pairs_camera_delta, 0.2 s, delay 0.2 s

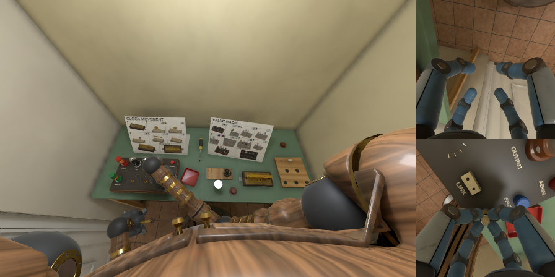R -252 276 865, 0 55 84, 97 -22 14, 19, tips 0 -19 177, 18 0 178, 0 19 178, -19 0 179. L -418 489 822, -18 43 88, 78 61 -14, 59, tips 0 40 179, 39 0 179, 0 -39 179, -39 0 179. Base. Camera 991, 0 -54 -84

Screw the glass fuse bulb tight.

R: position x=-1 y=+0 z=+0 rotation rx=+0.1 ry=-21.3 rz=-32.1 grip=+2 thumb thumb_x=+0 thumb_y=-1 thumb_z=+1 index index_x=+2 index_y=+0 index_z=+1 middle middle_x=+0 middle_y=+1 middle_z=+1 ring ring_x=-2 ring_y=+0 ring_z=+0 | L: position x=+0 y=+0 z=+0 grip=+1 thumb thumb_x=+0 thumb_y=+0 thumb_z=+0 index index_x=+0 index_y=+0 index_z=+0 middle middle_x=+0 middle_y=+0 middle_z=+0 ring ring_x=+0 ring_y=+0 ring_z=+0 | base forward=+0 left=+0 turn_left=+0.0
